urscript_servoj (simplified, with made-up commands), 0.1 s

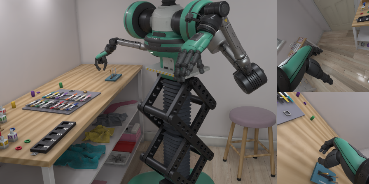R joints -46 11 80 103 54 -58 -17, -2 -706 108, -9 -12 -99, 63 -78 3, 18, tips 15 30 124, 24 63 125, 7 64 125, -10 41 66, -21 40 59. L joints -4 44 50 138 65 -109 9, 321 404 333, 0 0 -100, -100 0 0, 96, tips 15 12 123, 21 -106 124, 4 -106 125, -13 -107 122, -28 -104 102. Torso joints 298. Base. Camera 1012 1027 576, -58 -75 -31, -79 62 -4
right: servoj([-0.8022, 0.1953, 1.3916, 1.8036, 0.9397, -1.0126, -0.2885])
right: rq_move(206)
right: set_thumb([0.015, 0.030, 0.124])
right: set_index([0.024, 0.063, 0.125])
right: set_middle([0.007, 0.064, 0.125])
right: set_ring([-0.010, 0.041, 0.066])
right: set_little([-0.021, 0.040, 0.059])
left: servoj([-0.0726, 0.7671, 0.8727, 2.4030, 1.1350, -1.8974, 0.1510])
left: rq_move(0)
left: set_thumb([0.015, 0.012, 0.123])
left: set_index([0.021, -0.106, 0.124])
left: set_middle([0.004, -0.106, 0.125])
left: set_ring([-0.013, -0.107, 0.122])
left: set_little([-0.028, -0.104, 0.102])
set_torso([0.298])
set_base([0.000, 0.000, 0.0000])

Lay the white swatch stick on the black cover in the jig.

right: servoj([-0.7482, 0.1946, 1.3149, 1.9143, 0.8073, -1.0504, -0.1302])
right: set_thumb([0.015, 0.029, 0.124])
right: set_index([0.024, 0.064, 0.125])
right: set_middle([0.007, 0.063, 0.125])
right: set_ring([-0.010, 0.040, 0.065])
right: set_little([-0.021, 0.039, 0.060])
